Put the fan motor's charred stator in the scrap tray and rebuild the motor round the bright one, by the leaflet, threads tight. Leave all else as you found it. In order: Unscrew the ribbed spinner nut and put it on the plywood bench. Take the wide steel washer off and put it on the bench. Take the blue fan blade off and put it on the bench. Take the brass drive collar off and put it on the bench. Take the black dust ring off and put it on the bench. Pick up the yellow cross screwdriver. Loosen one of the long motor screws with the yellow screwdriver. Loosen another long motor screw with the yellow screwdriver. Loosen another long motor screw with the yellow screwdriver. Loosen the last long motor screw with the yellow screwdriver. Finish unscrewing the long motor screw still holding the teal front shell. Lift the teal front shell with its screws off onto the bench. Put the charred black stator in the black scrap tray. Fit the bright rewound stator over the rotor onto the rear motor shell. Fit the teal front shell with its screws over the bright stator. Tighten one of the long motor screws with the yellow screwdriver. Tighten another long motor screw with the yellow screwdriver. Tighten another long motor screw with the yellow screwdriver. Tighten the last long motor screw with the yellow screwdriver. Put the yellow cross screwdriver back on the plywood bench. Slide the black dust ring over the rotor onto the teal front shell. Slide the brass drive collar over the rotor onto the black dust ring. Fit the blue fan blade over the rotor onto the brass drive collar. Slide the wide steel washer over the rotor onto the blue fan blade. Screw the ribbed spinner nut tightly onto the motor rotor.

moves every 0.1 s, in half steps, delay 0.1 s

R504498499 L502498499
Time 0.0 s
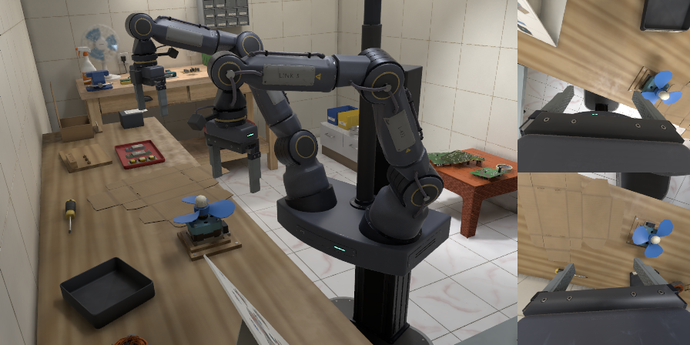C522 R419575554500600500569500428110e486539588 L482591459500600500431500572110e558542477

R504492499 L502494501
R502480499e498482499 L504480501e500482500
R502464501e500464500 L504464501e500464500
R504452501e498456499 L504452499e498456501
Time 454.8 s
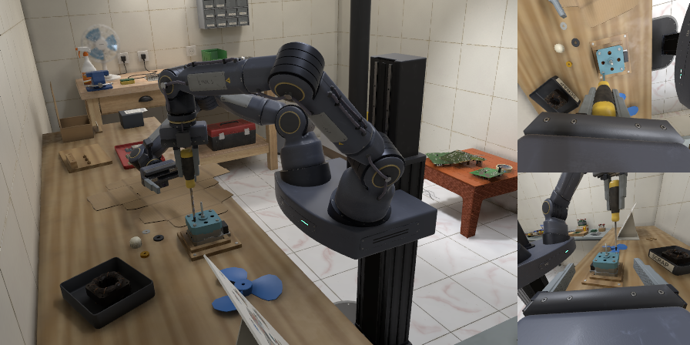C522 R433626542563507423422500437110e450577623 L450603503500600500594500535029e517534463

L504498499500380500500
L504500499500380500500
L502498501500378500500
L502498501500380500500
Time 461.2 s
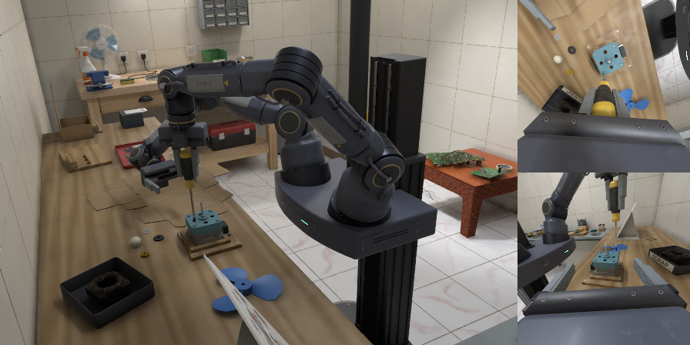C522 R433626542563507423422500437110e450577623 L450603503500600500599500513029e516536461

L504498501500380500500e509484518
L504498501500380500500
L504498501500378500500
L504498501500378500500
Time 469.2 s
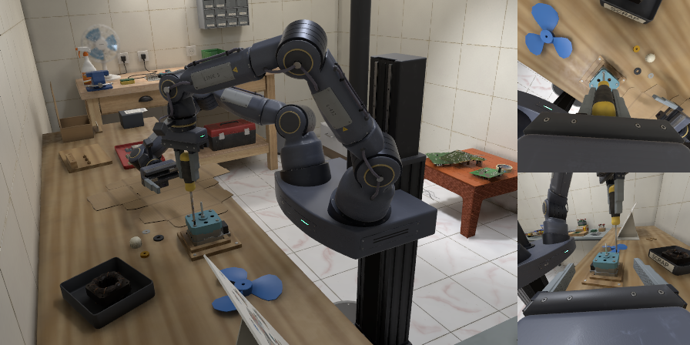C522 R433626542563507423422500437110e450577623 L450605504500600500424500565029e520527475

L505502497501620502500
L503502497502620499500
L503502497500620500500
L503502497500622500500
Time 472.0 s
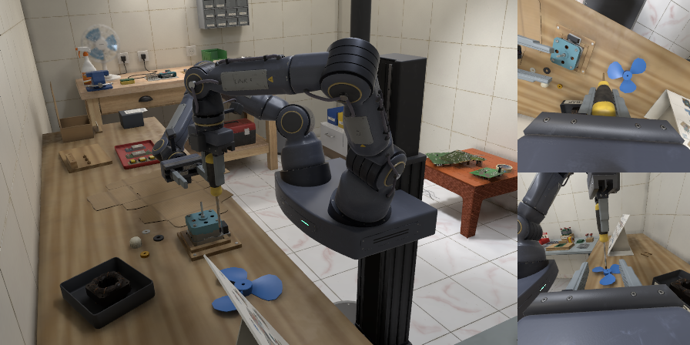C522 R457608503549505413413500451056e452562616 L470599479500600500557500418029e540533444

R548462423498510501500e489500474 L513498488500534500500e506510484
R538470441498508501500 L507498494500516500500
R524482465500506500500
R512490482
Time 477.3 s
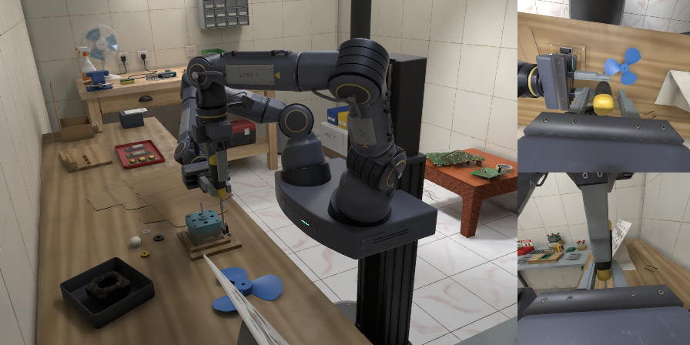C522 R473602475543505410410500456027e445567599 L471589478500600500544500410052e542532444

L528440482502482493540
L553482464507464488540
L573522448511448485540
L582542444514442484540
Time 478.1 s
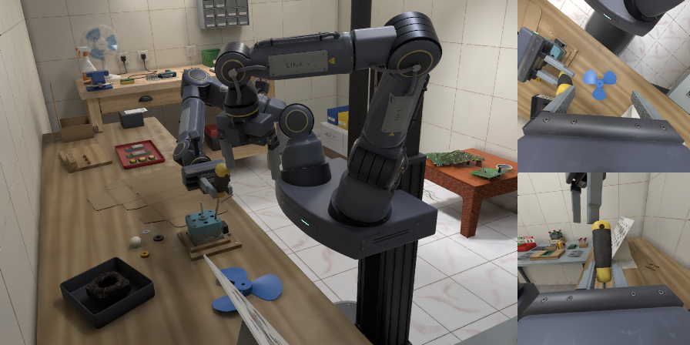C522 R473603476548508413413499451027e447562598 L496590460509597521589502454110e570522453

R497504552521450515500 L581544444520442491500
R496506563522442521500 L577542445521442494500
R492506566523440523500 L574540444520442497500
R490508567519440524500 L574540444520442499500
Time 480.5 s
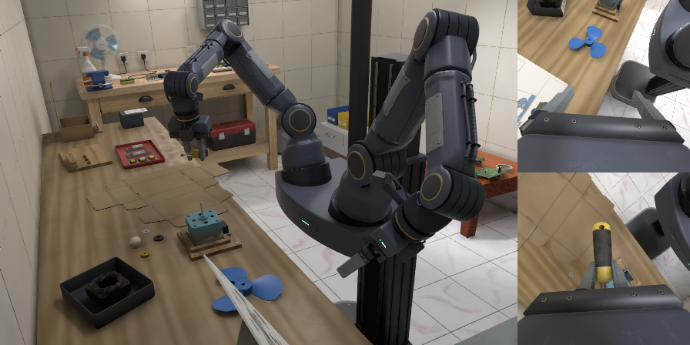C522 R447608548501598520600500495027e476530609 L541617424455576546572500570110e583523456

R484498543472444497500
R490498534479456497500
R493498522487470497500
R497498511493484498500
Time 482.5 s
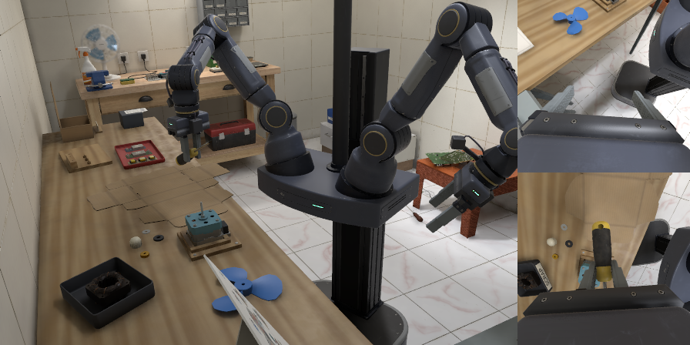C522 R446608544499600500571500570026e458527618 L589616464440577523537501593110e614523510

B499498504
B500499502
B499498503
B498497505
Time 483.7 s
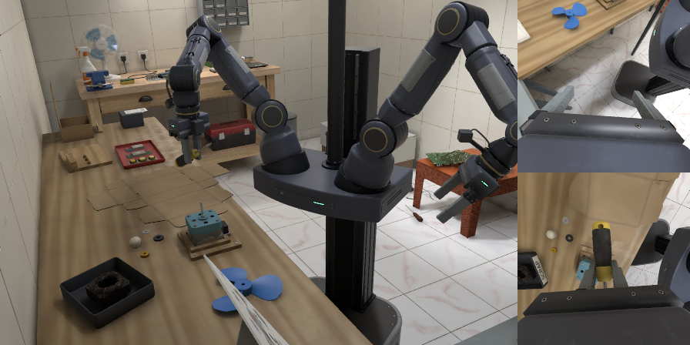C522 R447608542499600500565500576026e453527617 L596617472438576518529500596110e617523521

B496492516
B496491517
B495490518
B495491518
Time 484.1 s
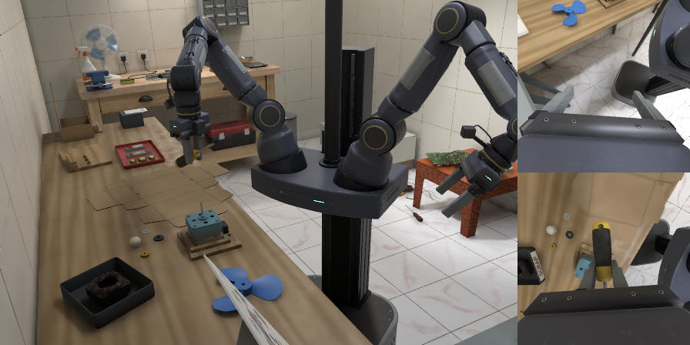C522 R447608540499600500562500579026e450527615 L600617479437576515524500597110e618523528

B495491517
B495491517
B495491518
B495491517
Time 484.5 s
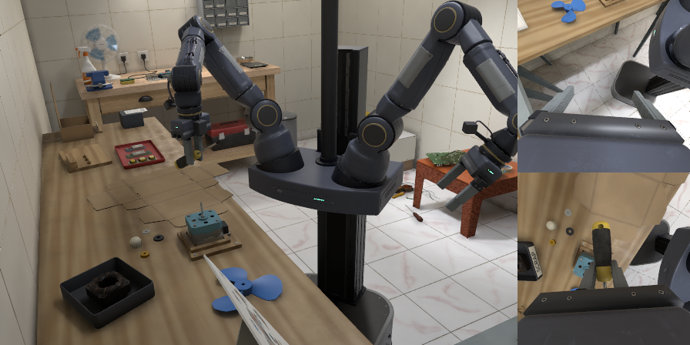C522 R448608539499600500557500582026e447527614 L603617485437576512519500598110e619523536

B495491516
B496492515
B496493514
B496493513
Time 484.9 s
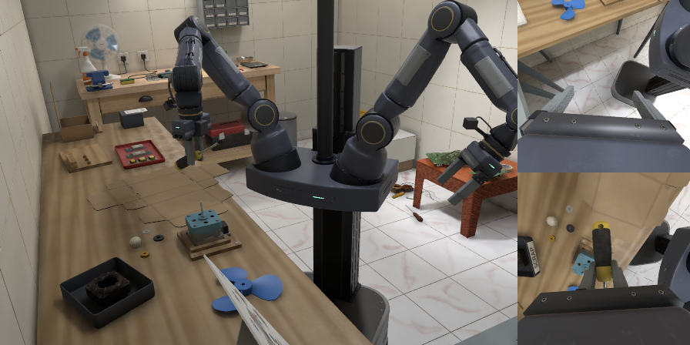C522 R449608538499600500554500584026e444527613 L606617491436577509515500599110e620523542

B497493513
B497494511
B497496509
B498496507
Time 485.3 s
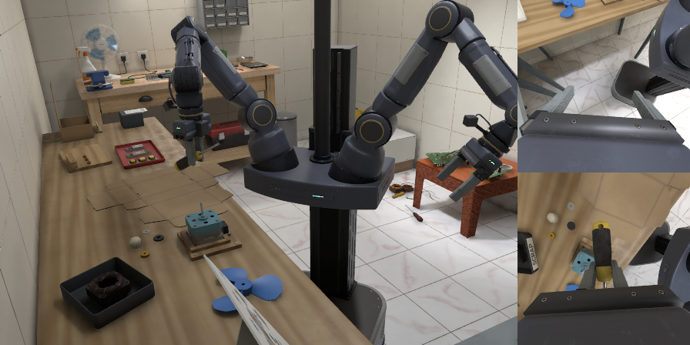C522 R449608537499600500551500586026e442527612 L608617496436577507511500599110e620523548

B499497506
B499498505
hold
B499499501
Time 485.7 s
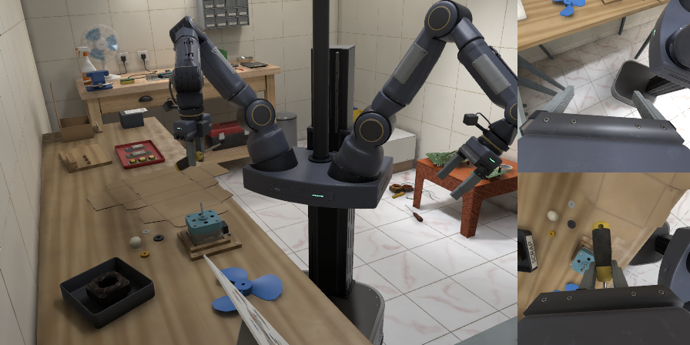C522 R450608537499600500549500587026e441527611 L609617498436577506510500600110e621523549

hold
B499499502
B499498503
B499498505
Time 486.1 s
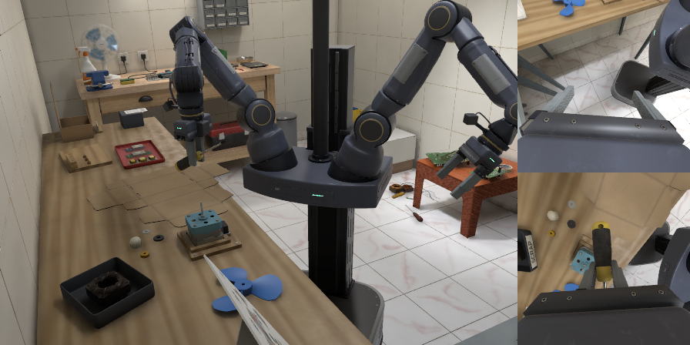C522 R450608537499600500549500587026e441527611 L610617499436576506509500600110e621523550

B499497506
B498497506
B498496507
B498496508
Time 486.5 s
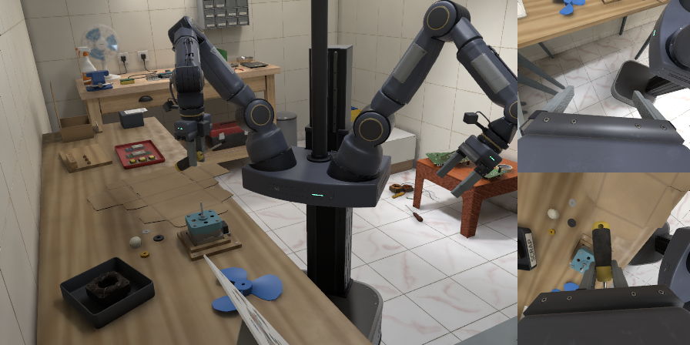C522 R450608536499600500547500588026e440527611 L611617501436576504507501600110e621523553

B498495509
B497496508
B497496508
B498496508
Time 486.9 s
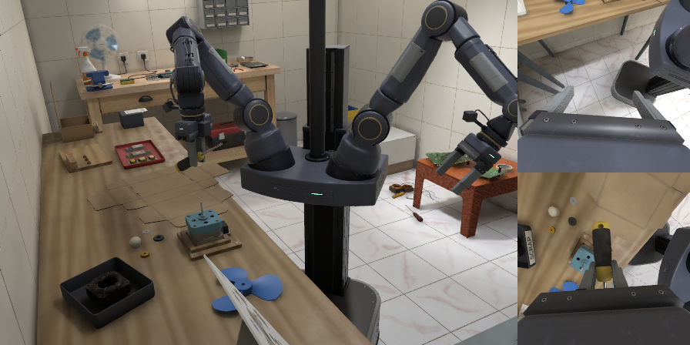C522 R451608536499600500545500589026e439527610 L612617504436577503505500600110e621523556

B498496508
B498496507
B498497506
B499497505
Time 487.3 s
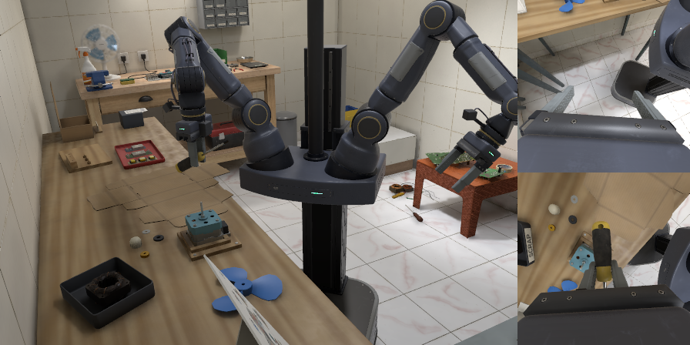C522 R451608535499600500543500590026e437527609 L613617508436577501503500600110e621523560

B499498504
hold
B500500501
hold
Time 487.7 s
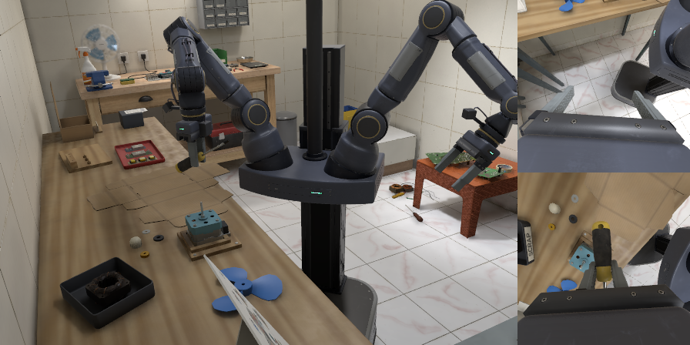C522 R451608535499600500542500591026e437527609 L613617509436577501502501600110e620523561

hold
hold
R487502505500502500500
R468506510500506500500
R440510517500512500500
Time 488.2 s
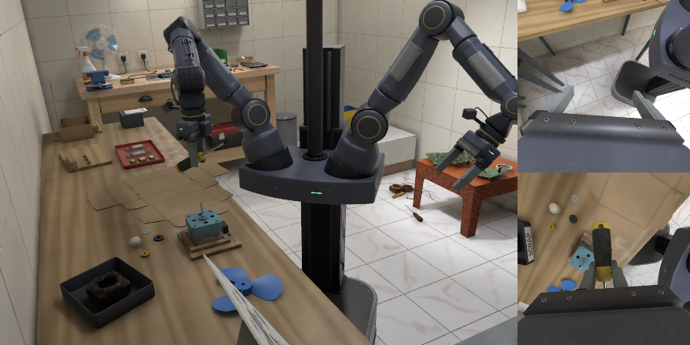C522 R449609535499600500543500590026e437527610 L613617509436576501502500600110e621523561

R419516523500516500500
R405520525500520500500
R395522527498520501500
R397522527498520501500
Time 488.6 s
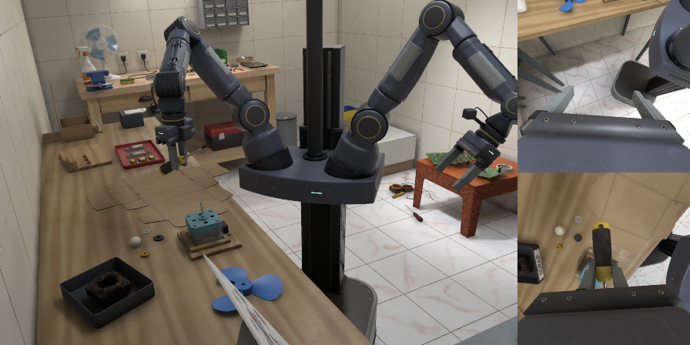C522 R432613539500600500555500584026e436528614 L613617509436576501502500600110e621523561

R396522529500522500500e474520511
R397522527501520502500e469526508
R395522527501520502500
R397520527500520500500
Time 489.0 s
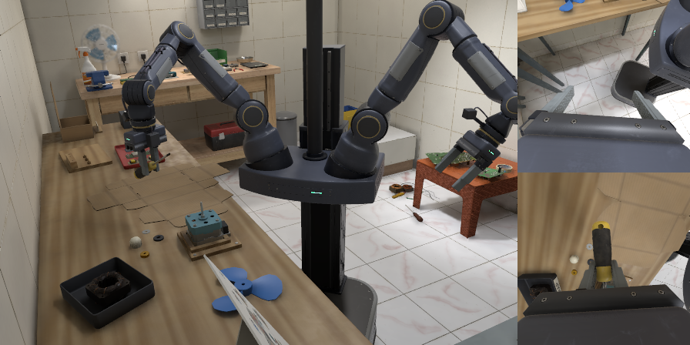C522 R409618545500600500567500575026e430533615 L613617509436576501502500600110e621523561

R396522529500522500500
R399522526501520502500
R397522527499520502500
R399520526498520501500e462546495
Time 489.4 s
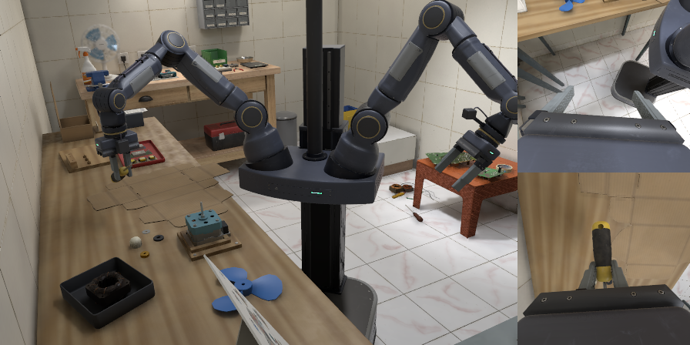C522 R386623550500600500577500563026e422541615 L613617509436577501502500600110e621523561

R398520528500520500500e459552492
R395522527501520502500e459556486
R399522526501520502500
R397522527501522502500
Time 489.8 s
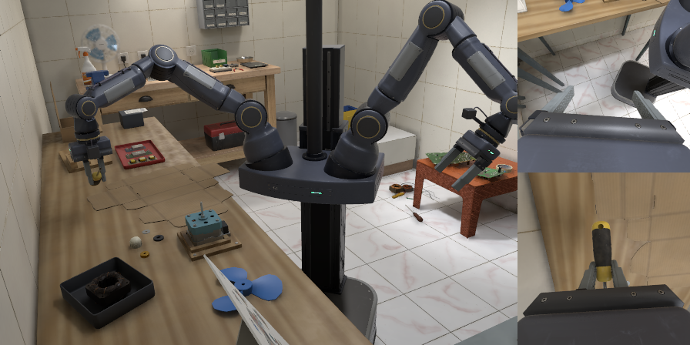C522 R367627555500600500585500552026e416549613 L613617509436577501502501600110e621523561

R401522524498520501500
R411530523498518501500
R426544519501516502500
R455568512501510502500
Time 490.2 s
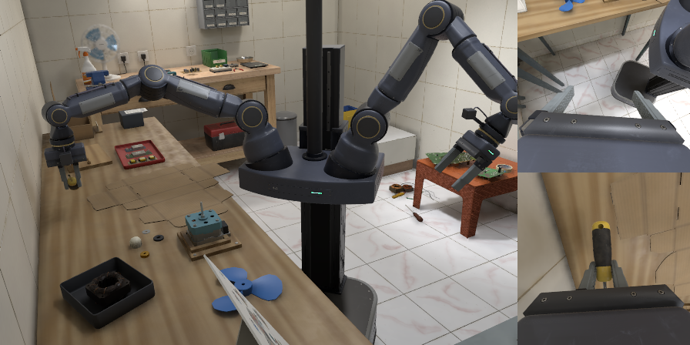C522 R343635561501600500593499538026e407569604 L613617509436577501502501600110e620523561

R483588505
R496588501
R500576500
R502552499
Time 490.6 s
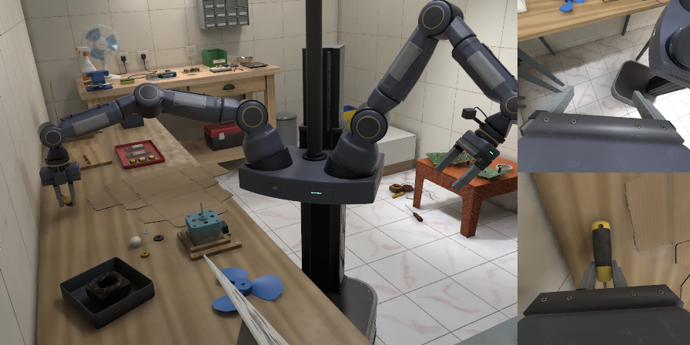C522 R339652561500600500594500535027e404579601 L613617509436577501502501600110e620523561

R502536501
R501516502
hold
R501508504
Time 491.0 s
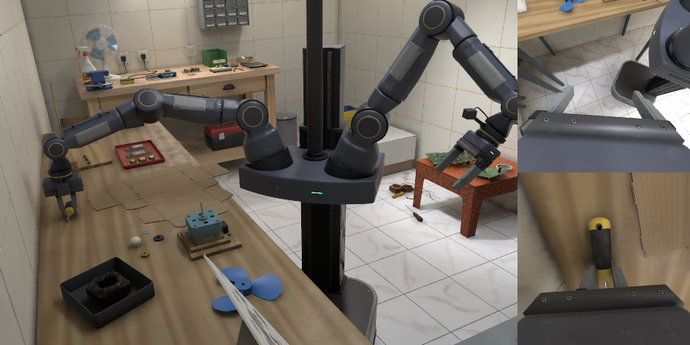C522 R339658561499600501594500535026e404581601 L614617509436576501502500600110e621523561

hold
R502504506498500499524
hold
hold
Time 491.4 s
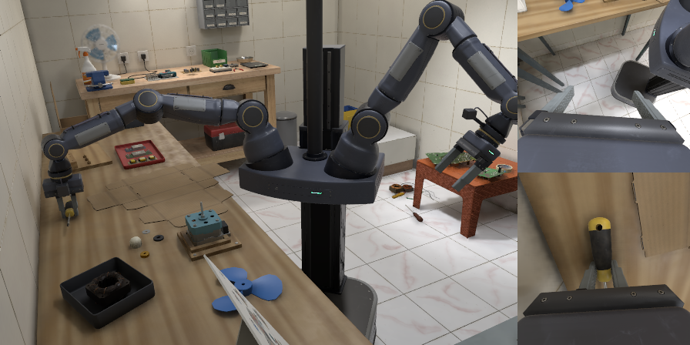C522 R339658561499600500594500535026e404580601 L613617509436576501502500600110e621523561

hold
R501500502
hold
hold
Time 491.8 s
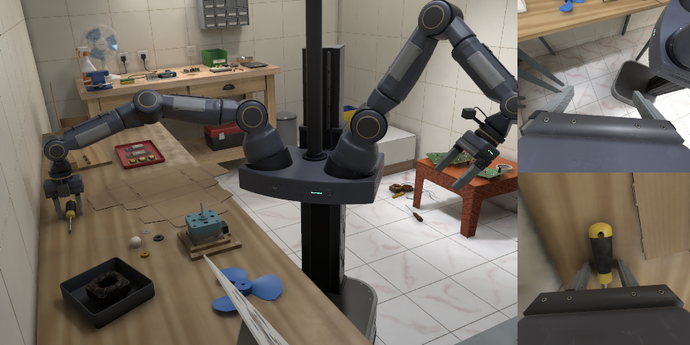C522 R339659562500600500594500535050e404581602 L613617509436577501502501600110e620523561

hold
hold
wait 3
R502496499
hold
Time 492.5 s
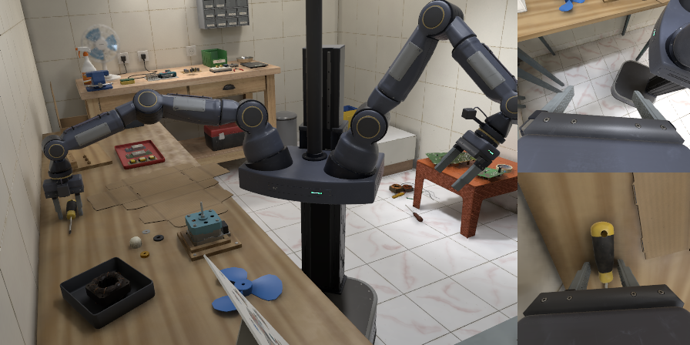C522 R339659562500600500594500535050e404581602 L613617509436577501502501600110e620523561

hold
hold
R501482502
R502460501
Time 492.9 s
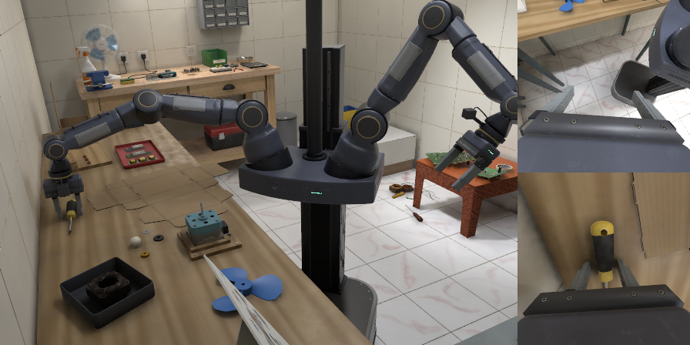C522 R339657561500600500594500535050e404580602 L613617509436577501502500600110e620523561

R506434500e506468509
R518418497e508454514
R547428490
R578450482
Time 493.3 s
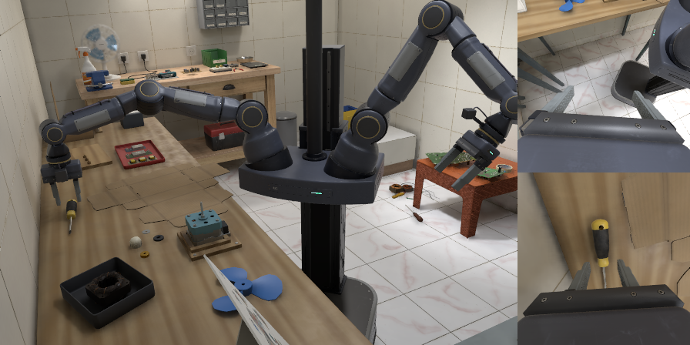C522 R344643560500600500594500535050e406569605 L613617509436577501502501600110e620523561

R598462479
R604464477
R604466477
R606466477
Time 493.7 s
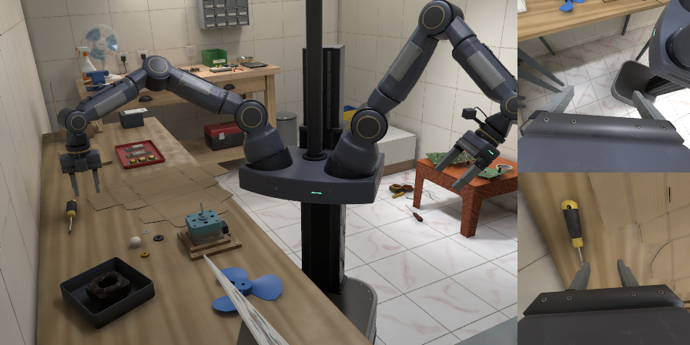C522 R365635555499600500594501535050e414552612 L613617509436577501502500600110e621523561

R602468478e536448511
R603466475e535452509
R604468477e536454505
R601468476e537456501
